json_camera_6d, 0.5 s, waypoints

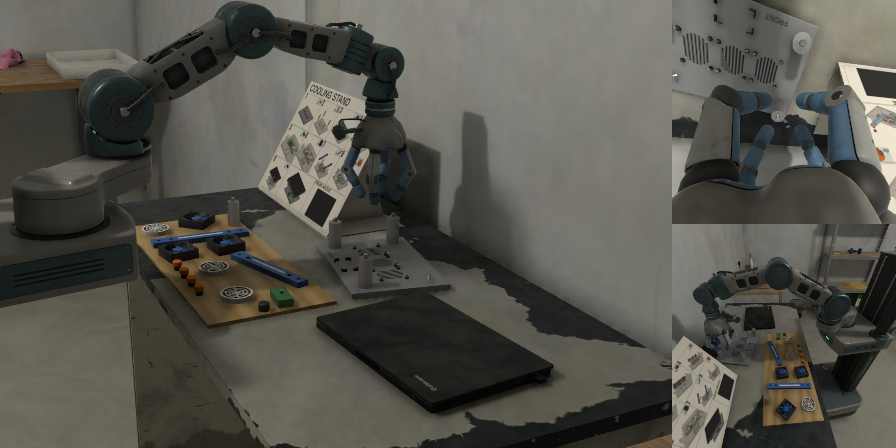R 86 -66 1824, -1 95 33, 23 -32 92, 50, tips 0 -35 157, 34 0 157, 0 35 158, -34 0 158. Base. Camera 641, 1 -95 -32
{"arm": {"position": [0.086, -0.066, 1.824], "rotation": [-0.973, -0.082, 0.214, 0.229, -0.315, 0.921], "gripper": 0.050, "thumb": [0.000, -0.035, 0.157], "index": [0.034, 0.000, 0.157], "middle": [0.000, 0.035, 0.158], "ring": [-0.034, 0.000, 0.158]}, "base": [0.000, 0.000, 0.000]}

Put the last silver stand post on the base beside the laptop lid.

{"arm": {"position": [-0.099, -0.081, 1.888], "rotation": [-0.986, 0.043, -0.162, -0.167, -0.315, 0.934], "gripper": 0.050, "thumb": [0.000, -0.035, 0.157], "index": [0.034, 0.000, 0.157], "middle": [0.000, 0.034, 0.158], "ring": [-0.034, 0.000, 0.158]}, "base": [0.000, 0.000, 0.000]}
